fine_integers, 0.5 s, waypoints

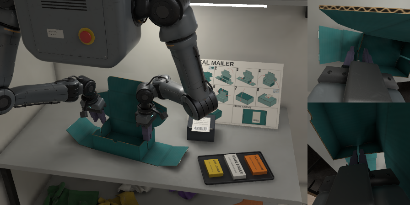R 279 -77 77, 0 0 -100, 99 -11 0, 8. L 312 155 106, 32 -6 -95, -12 -99 3, 28. Base. Camera -949 -537 994, 82 28 -50, 31 -95 -3
27890,-7724,7738,-23407,-20941,14,790,31235,15549,10573,30503,-1790,5043,2848,0,0,0

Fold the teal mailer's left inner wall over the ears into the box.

27670,-7934,7113,-23526,-20818,95,1000,31291,25036,10573,28922,-2094,5029,48,-60,-25,1
